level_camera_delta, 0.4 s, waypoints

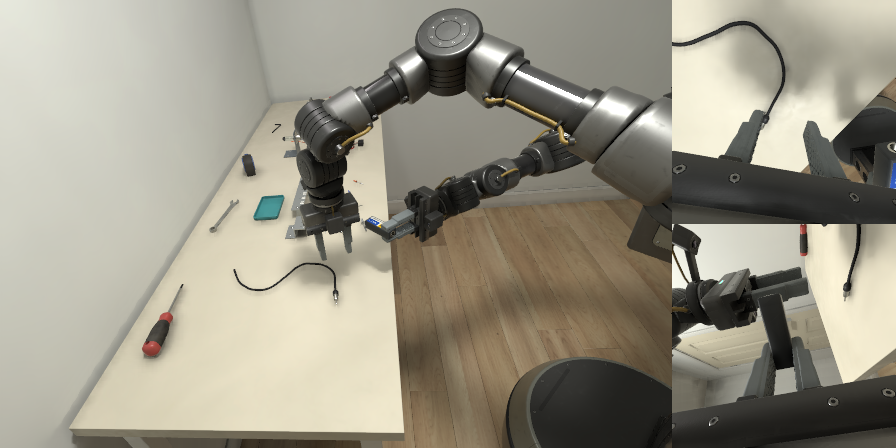R 50 481 627, -85 0 -53, 0 100 0, 19. L -66 513 622, 0 100 0, 96 0 29, 46. Camera 606, -7 58 81, 99 13 0

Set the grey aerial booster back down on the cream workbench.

R500500500500500500481 L550458559500461500500
